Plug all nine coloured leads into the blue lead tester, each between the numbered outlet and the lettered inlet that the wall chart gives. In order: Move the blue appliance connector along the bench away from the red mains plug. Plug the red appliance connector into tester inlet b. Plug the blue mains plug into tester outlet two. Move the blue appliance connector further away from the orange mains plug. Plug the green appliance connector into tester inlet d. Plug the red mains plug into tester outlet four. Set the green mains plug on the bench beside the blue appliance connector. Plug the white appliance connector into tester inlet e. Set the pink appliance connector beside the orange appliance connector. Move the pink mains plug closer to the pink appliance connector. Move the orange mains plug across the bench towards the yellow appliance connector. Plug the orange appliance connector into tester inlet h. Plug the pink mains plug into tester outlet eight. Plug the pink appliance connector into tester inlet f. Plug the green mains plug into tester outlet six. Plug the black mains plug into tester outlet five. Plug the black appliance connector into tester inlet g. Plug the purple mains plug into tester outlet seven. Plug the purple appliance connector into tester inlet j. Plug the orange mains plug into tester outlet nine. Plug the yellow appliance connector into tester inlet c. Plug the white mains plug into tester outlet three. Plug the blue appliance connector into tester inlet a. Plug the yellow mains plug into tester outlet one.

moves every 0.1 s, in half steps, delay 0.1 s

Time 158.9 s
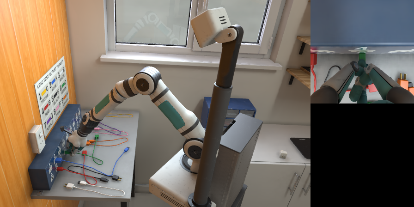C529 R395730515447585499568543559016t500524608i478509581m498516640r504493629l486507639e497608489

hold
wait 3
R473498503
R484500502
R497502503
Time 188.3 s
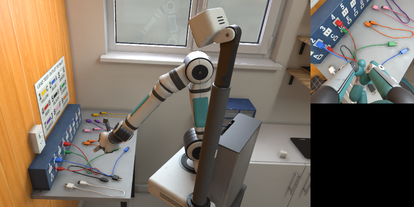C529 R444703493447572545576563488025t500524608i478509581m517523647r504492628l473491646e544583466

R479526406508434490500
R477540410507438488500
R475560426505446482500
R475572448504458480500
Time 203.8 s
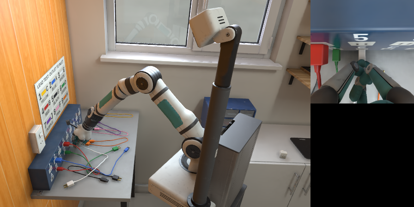C529 R397731531446584500568543559012t500524608i478509582m502509641r504493629l490501640e498610496

R470494501
R465492501
R461494500
Rm497483490
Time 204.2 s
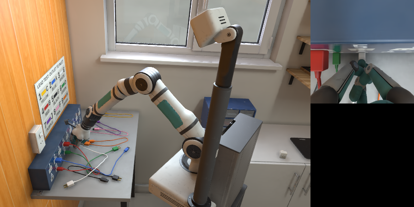C529 R395731531447585500569543558014t500524609i477509581m497512639r504492629l488506639e497612496

hold
R483500500
R499502502
R510502502
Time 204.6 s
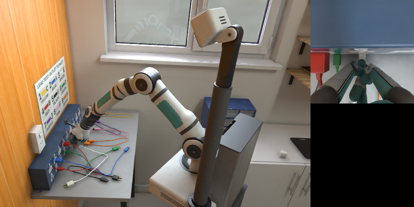C529 R395730531447585500569543558015t500524608i477509581m497514639r504493629l487508639e497612496

R517500500
R513498501
Rm493487490
Rm493487490
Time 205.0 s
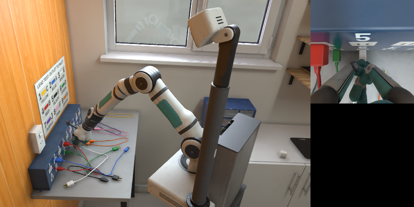C529 R397732531446584500568544559010t500524608i478509581m503506639r504492628l493500639e498610496

R504494501m494486489
hold
R504498501m494486489
Rm495485489
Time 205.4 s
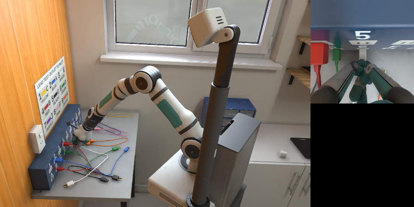C529 R398732531446584500568544559010t500524608i477509581m504505639r504492628l494499639e499610496

R502496501500500500500
hold
Rm495485489
hold
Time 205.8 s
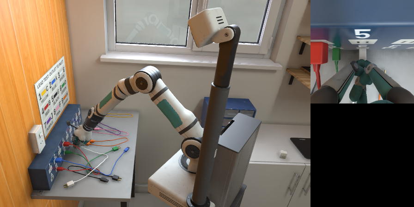C529 R398732531446584500568544559010t500524607i478509581m504504639r504492628l494498639e499610496

Rm499493496l511504494
Rm506509500l482495508
Rm506509500l483495507
Rm506509500l484495506
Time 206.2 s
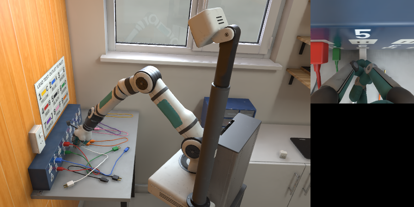C529 R398732531446584500568544559012t500524609i477509581m506506640r504492628l493497640e499610496

Rm507508499
Rm509512503
Rm504507506
Rm500501504
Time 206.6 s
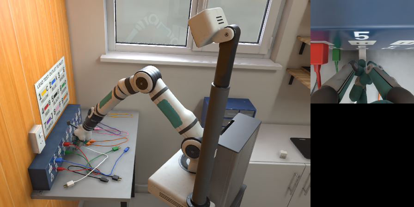C529 R398731531446584500568544559021t500524608i478509582m514517640r504493629l477493646e499610496

Rm498498503
Rm498499503
Rm499500502
hold
